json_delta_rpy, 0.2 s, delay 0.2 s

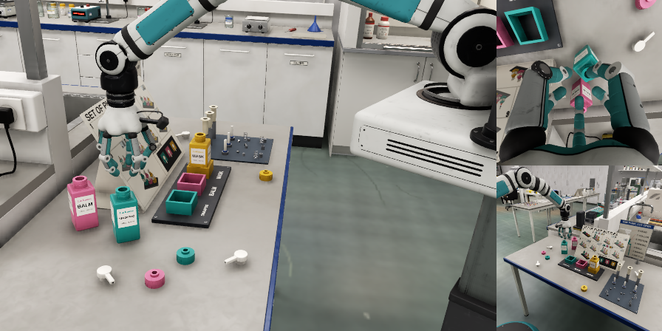R 666 316 177, 0 -1 -100, 50 87 0, 47, tips 0 -32 146, 31 -10 147, 19 26 147, -18 25 146, -31 -10 147. Base. Camera -153 900 633, 56 -71 -42, -77 -63 4

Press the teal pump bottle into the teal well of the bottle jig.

{"arm": {"position": {"x": -0.2, "y": 1.4, "z": -1.7}}}
